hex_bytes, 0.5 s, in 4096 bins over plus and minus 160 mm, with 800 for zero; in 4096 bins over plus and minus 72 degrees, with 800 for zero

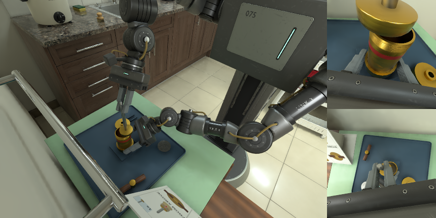R -113 353 356, -24 82 -52, -91 0 41, 11. L -132 559 362, -83 45 -33, -36 0 93, 67. Base. Camera 590, 3 70 71, 100 -4 0

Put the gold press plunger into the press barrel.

7BE8D384881C8087E1FFC800800800800800800800800800800
